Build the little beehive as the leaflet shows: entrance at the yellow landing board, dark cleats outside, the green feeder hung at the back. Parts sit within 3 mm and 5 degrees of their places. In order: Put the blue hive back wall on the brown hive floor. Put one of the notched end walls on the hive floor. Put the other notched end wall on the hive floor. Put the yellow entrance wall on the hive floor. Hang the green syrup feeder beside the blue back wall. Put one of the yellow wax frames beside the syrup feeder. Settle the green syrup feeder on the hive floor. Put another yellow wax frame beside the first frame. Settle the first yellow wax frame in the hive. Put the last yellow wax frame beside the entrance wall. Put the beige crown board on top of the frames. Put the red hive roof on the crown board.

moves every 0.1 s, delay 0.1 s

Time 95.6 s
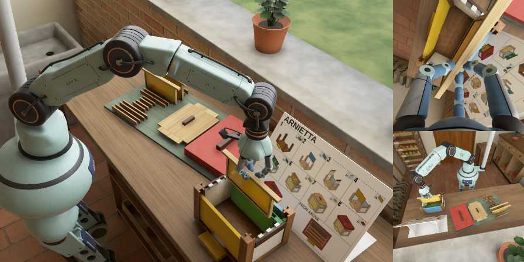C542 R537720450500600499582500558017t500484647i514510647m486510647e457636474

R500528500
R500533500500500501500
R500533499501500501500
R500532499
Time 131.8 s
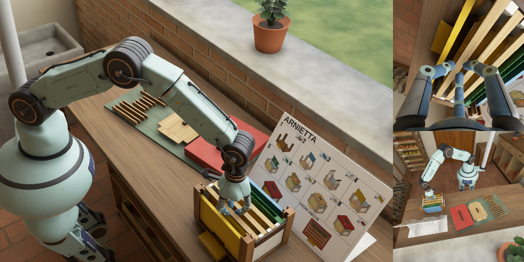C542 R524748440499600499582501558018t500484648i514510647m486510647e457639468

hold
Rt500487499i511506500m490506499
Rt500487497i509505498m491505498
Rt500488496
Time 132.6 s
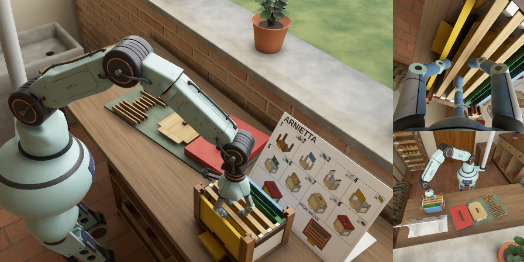C542 R524747440499600499582501558039t500476647i525515647m475515646e456639469

Ri493499502m503502503
Ri493499502m504502503
Ri498500500m504503501
Ri502500499m504504499
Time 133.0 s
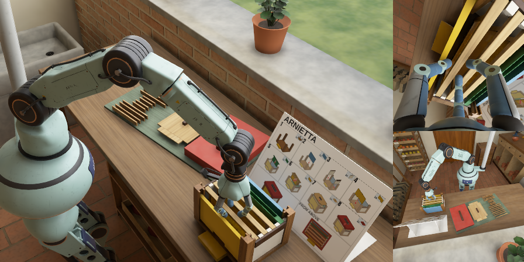C542 R524747440499600499582501558033t500476648i518514649m477514649e456639469

Ri504501498m501506497
R500500500i502501499m498505498
R500495500t500499500i499500501m498502501
R500487501m497500503
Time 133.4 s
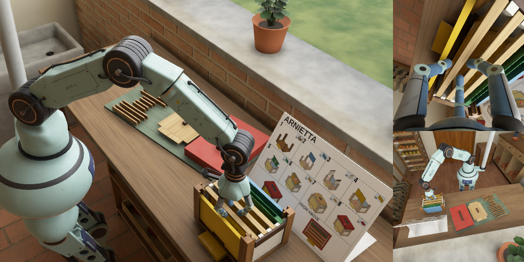C542 R524747440499600499582501558035t500476648i521515648m478516647e456639469

R499475506t500497500i501501501m496500502
R497468513t500496499i505502499m496500499
R493471528500498500500t500497499i504501498m499499498
R489480542500495500500t500499499i503499498m500499498
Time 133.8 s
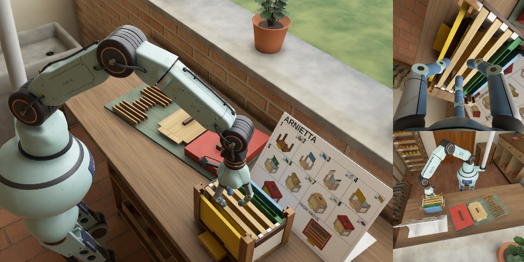C542 R522735447500600499581501558041t500472647i523515648m475516648e452630473

R487489550500490500500i501499499m502498499
R487496550501485501500t500501500i500499500
R488499549501482501500
R488500546501481500500
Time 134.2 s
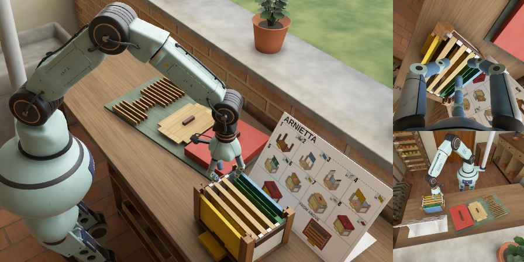C542 R517733468500600499568501574039t500473647i524514647m476514647e447622484

R488500545501481500500
R488500545500481500500
R488500545500481501500
R488500545501481501500i500499500
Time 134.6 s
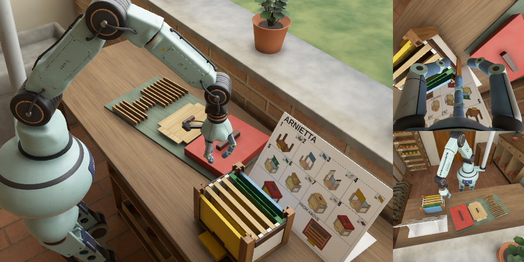C542 R512733488500600499544501590039t500473647i524514647m476514647e443618494

R488500545501481500500
R488500545501481500500
R488500545501481500500
R488500545500481500500
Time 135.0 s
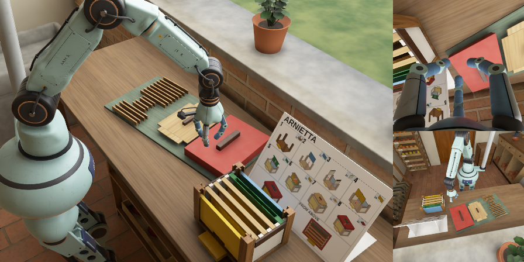C542 R507733508500600499516501599038t500473647i524513647m476514647e440615502

R489499545500481500500
R488500546501481500500
R488500546501481500500
R488500546501481500500
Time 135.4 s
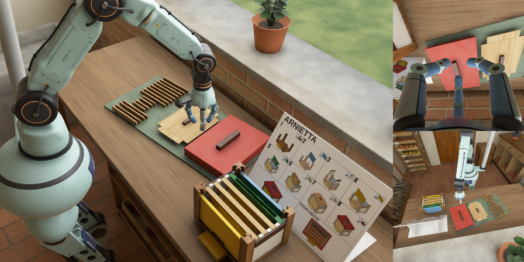C542 R502733528501600499487501599038t500473647i524513647m476514647e437615511

R488500545501481500500
R488501545501481501500
R489502545501481501500
R489504545500481500500
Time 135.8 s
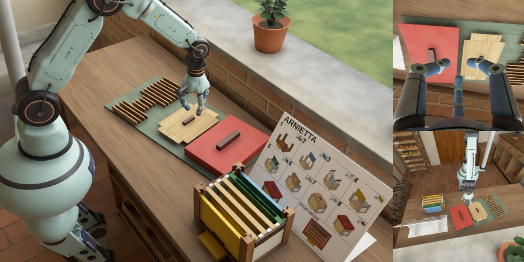C542 R497733548500600500459500591038t500473647i524513647m476514647e436616519

R488509543500481500500
R489515542501482500500
R490525539501483500500
R491534534501484500500
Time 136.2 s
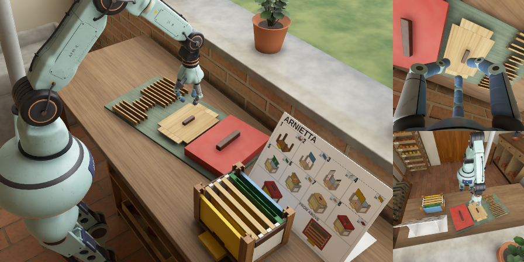C542 R492740566500600500436501577038t500473647i524513647m476514647e437622529

R493543526501489500500
R495548518501494500500
R497543509
R499533503
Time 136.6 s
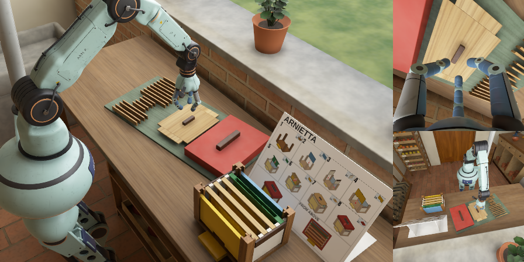C542 R490760575500600500427500569038t500473647i524513647m476514647e443633538

R500520501
R500510500
hold
hold
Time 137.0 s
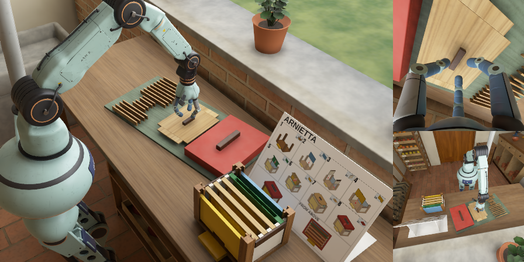C542 R490764575500600500428500569038t500473647i524513647m476514647e445637540

R500500500
hold
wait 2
R500505500
R500511500500500499500
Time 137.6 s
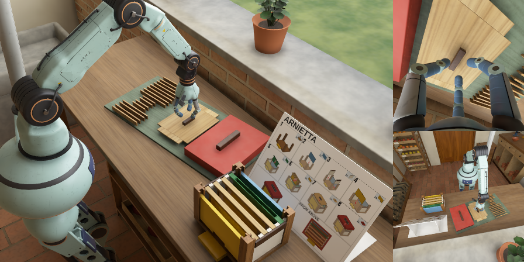C542 R490765575500600501428500569038t500473647i524513647m476514647e445637540

R500513500
R500511500
R500508500
R500506500
